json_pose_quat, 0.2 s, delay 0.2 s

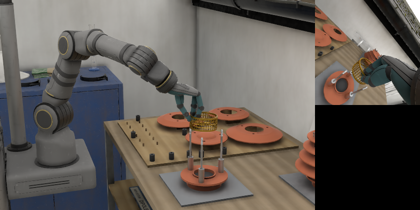R 409 -361 211, 16 -1 -99, 98 -9 16, 0, tips 13 34 104, 20 43 106, 5 44 105. Base. Camera -35 -1578 628, 26 92 -28, 96 -28 -1
{"arm": {"position": [0.409, -0.361, 0.211], "rotation": [0.060, 0.735, 0.673, 0.056], "gripper": 0.000, "thumb": [0.013, 0.034, 0.104], "index": [0.020, 0.043, 0.106], "middle": [0.005, 0.044, 0.105]}, "base": [0.000, 0.000, 0.000]}

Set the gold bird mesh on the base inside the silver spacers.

{"arm": {"position": [0.412, -0.362, 0.162], "rotation": [0.072, 0.731, 0.674, 0.080], "thumb": [0.015, 0.050, 0.097], "index": [0.017, 0.031, 0.101], "middle": [0.005, 0.037, 0.101]}}
